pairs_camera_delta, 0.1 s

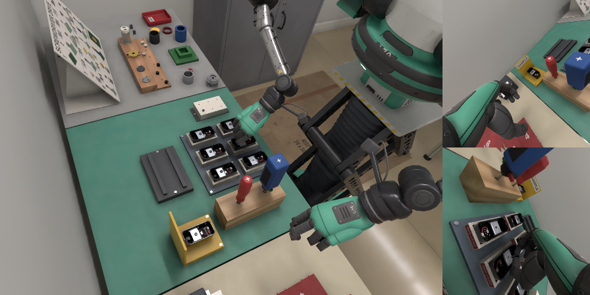R 61 -28 964, -40 41 82, -59 57 -57, 0, tips 17 35 106, 19 54 108, 7 45 64, -10 43 57, -22 41 52. L 191 172 628, -11 57 82, 97 -10 20, 54, tips 15 -12 124, 23 -81 125, 6 -81 126, -10 -40 66, -21 -40 59. Base. Camera 1584, 11 -59 -80

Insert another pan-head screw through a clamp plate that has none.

R: position x=+0 y=+3 z=+4 rotation rx=-0.1 ry=-0.1 rz=+0.0 thumb thumb_x=+0 thumb_y=+3 thumb_z=-2 index index_x=+0 index_y=-4 index_z=-2 middle middle_x=+0 middle_y=+0 middle_z=+0 ring ring_x=+0 ring_y=+0 ring_z=+0 little little_x=+0 little_y=+0 little_z=+1 | L: grip=+1 thumb thumb_x=+0 thumb_y=+1 thumb_z=+0 index index_x=+0 index_y=+0 index_z=+0 little little_x=+0 little_y=+0 little_z=+0 | base forward=+0 left=+0 turn_left=+0.0
